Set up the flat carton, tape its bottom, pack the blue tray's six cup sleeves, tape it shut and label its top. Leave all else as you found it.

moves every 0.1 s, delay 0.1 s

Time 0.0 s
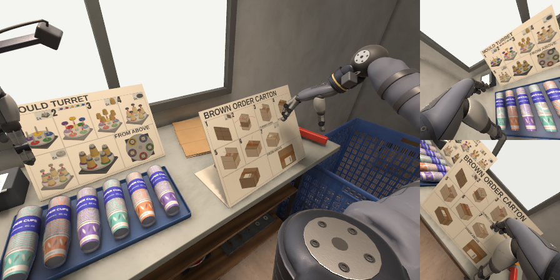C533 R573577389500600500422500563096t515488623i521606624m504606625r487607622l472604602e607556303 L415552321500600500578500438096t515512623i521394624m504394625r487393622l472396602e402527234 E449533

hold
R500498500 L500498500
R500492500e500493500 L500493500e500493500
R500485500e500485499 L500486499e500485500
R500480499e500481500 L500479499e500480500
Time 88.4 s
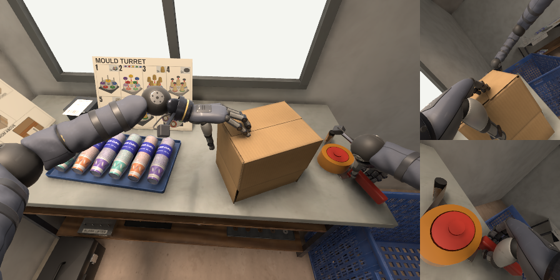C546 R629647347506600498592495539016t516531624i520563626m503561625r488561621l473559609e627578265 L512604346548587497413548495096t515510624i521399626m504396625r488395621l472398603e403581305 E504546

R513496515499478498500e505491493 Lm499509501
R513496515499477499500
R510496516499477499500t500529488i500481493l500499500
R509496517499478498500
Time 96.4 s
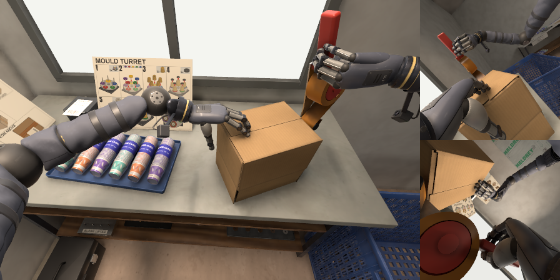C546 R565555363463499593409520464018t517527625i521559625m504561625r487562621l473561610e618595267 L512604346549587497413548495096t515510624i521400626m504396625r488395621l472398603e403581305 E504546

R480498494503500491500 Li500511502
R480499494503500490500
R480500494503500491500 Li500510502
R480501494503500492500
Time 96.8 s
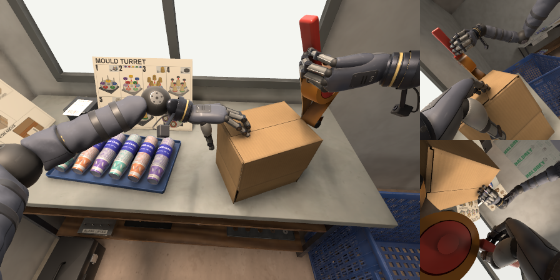C546 R558555360463499593413535466018t517527625i521559625m504561625r487562621l473560610e619592268 L512604346549587497413549495096t515510624i521400626m504396626r488395621l472398603e403581305 E504546

R479501494502499495500t506534486 Li500511502m500506501
R478501493500499498500e500497503
R476502493499500500500
R474501492
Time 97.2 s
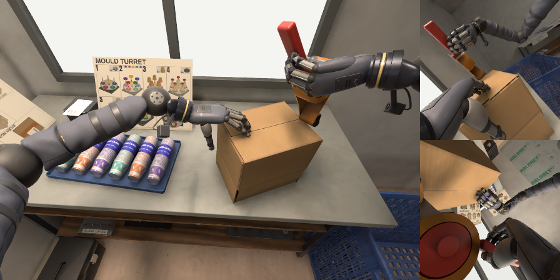C546 R548555357463500593418546467018t515527625i521558625m504561625r487562621l472561610e620589270 L512604346549587497413548495096t515510624i521399625m504395625r488395621l472398603e403581305 E504546

R472501491
R473502492
R476503494 Lm500507501
R481503496i500495498l500494498
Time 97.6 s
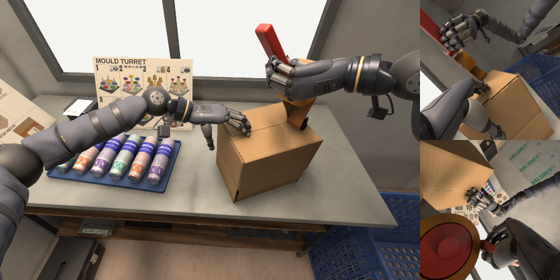C546 R537554353463500593418546467018t515527625i521558625m504561625r487562621l472561610e617589273 L512604346549587497413548495096t515510624i521399625m504395625r488395621l472398603e403581305 E504546

R489503498
hold
hold
Rr501496498l500493498
L499508501m500507501
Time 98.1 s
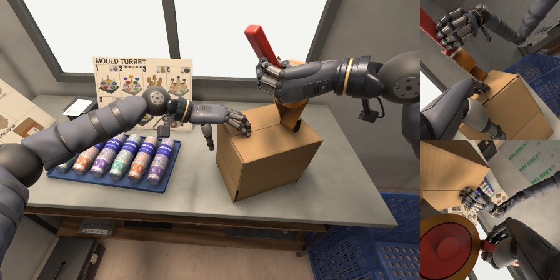C546 R533554351463500593418546467018t515527625i521558625m504561625r487562621l472561610e616589276 L512604346548587497413548495096t515510624i521399625m504395625r488395621l472398603e403581305 E504546

L498498503499501503500
L495488507499503503500
L488487522499507504500
L481491536499510504500i500497500m500504500
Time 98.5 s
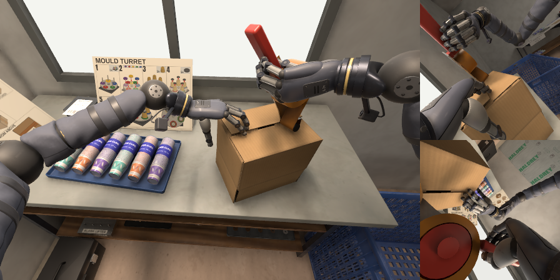C546 R533554351463500593418546467018t515527625i521558625m504561625r488562620l472561610e616589276 L510601348546588495411546498091t515510624i521409627m504400626r488395621l472398603e404580306 E504546

R501503502 L480495539499511503500i500492499m500496499e527489516
Ri499495499r500497499l500493498 L482500534499511502500i500489498m500494499e528488515
L489507521499507501500i500492498
R499503500 L496515509
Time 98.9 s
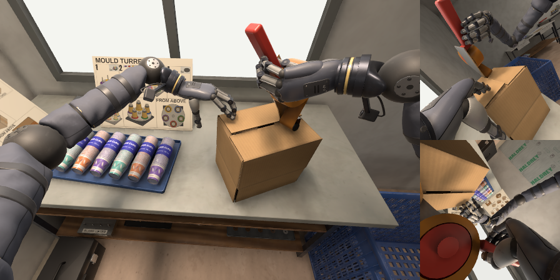C546 R532554351463500593418546467018t515527625i521559625m504561625r488562620l472561610e616589275 L502599363542590486411544511096t515510624i521400626m504397625r488395621l472398603e415575312 E504546

R489503496 L498518503i500497499
R478503492 L499517501
R472503491 L500515500500500501500
R471503492
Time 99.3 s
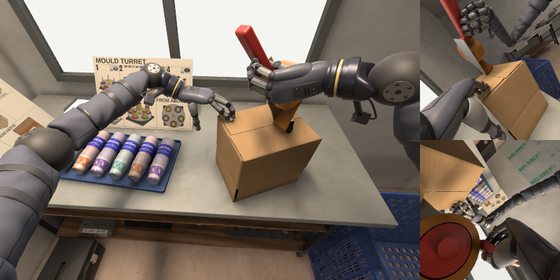C546 R526554349463500593418546467018t515527625i521559625m504561625r487562620l472561609e614589278 L502604365544589486412545512096t515510624i522394624m504392624r488394621l472398603e418578313 E504546

R472504493499500502500 Li499502501m500506502r499501501
R472504492499500501500 L501510501i499503501m499507503
R471504491499500500500 Lm499508503r499502501
R471504492500500500500 Li499504501m499509503
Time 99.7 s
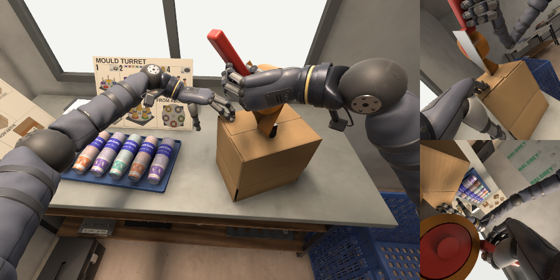C546 R513554344463500593418547467018t515527625i521559625m504561625r487562620l472561609e607590285 L502604365545588486412546513096t515510624i521394624m504391624r488394621l472398603e418579313 E504546

R472505492500500500500
R473504493499500500500 Li499504501m499510502r499503500
R476504494499500500500 Li499504501m499511502
R481504496e481505509 Li499504502m499512503
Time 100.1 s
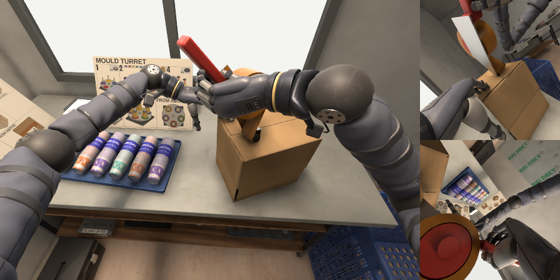C546 R501555340463500593420550468018t515527625i521559625m504561625r487562620l472561609e598589293 L502604365545588486412547513096t515510624i521395624m504392624r487395621l472398603e418579313 E504546

R490503499499500501500e488506504 Lr500502501
Li500504502m499512503
R501503503 Lm499513502
Rl501493498 Li500505501m499514502
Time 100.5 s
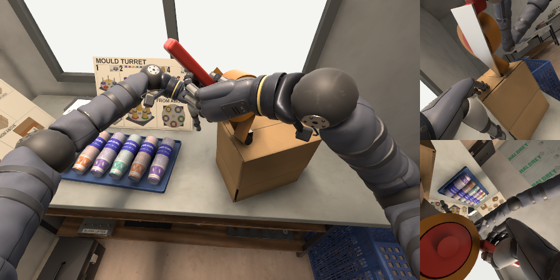C546 R497555338463500593420551468018t515527625i521559625m504561625r487562620l472560609e593590296 L502604365545588486413547513096t515511624i521396625m504392625r487396622l472398603e418579313 E504546

R499504503499500501500 Lm499514502
R492509501501501496500 Li500503501m499514502
R484515499503501490500 Lr501500500
R479518498504501487500 Li500501500m499514502
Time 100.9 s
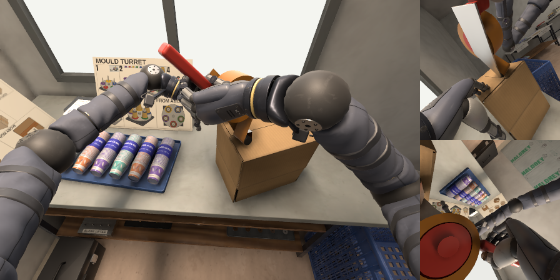C546 R494557337463500593423556470018t515527625i521559625m504561625r487562620l472560609e591589297 L502604365545588486413547513096t515511624i521398625m504394625r487397622l472398603e418579313 E504546

R478519499504501486500 Lr500499500
R479519498504500486500 Li500501500
R480519497504500487500 Lm499515501
R481520496505500487500
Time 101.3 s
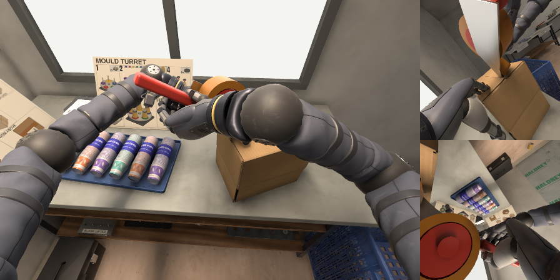C546 R484565335464501593439575475018t515527625i521559625m504561625r487562620l473560609e582584303 L502604365545588486413547513096t515511624i521398625m504394625r487395622l472398603e418579313 E504546

R483523496505500486500 Li500499500m499515501
R484523496505500486500 Lm499515502
R485523497505500486500 Li501499500m499516502
R486524497505500486500
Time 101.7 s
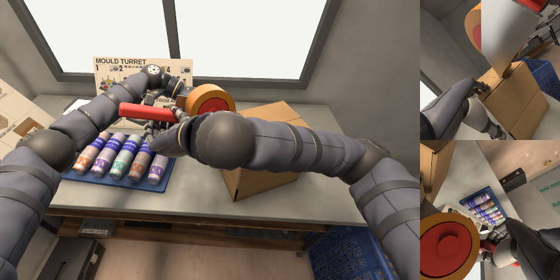C546 R477574332464501593458589483018t516527625i521559625m504561625r487562620l473560609e572580307 L502604365545588486413547513096t515511624i521396625m504394625r487395622l472398603e418579313 E504546

R487525497504500486500
R489526498504500486500 Lm499517502r500500499
R490527498505499486500e481501501 Lm499518502
R492528498505499485500e482501501
